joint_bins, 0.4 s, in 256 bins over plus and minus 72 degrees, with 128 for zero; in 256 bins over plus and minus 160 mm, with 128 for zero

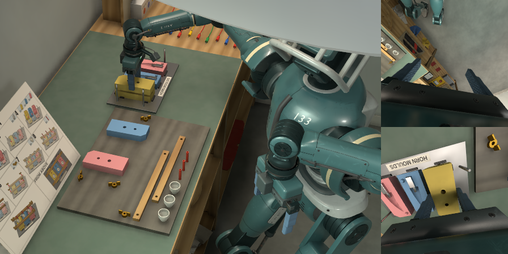R joints 82 97 -93 84 -88 80 -153, 317 -623 69, 0 0 -100, 63 77 0, 56. L joints -10 129 39 117 -45 92 -135, 323 262 345, 0 0 -100, 0 100 0, 110. Torso joints 404. Base. Camera 879 947 1336, -34 -67 -66, -91 42 4

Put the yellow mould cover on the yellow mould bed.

128 128 128 129 128 127 129 106 128 128 128 128 128 128 128 255 128 128 128 128
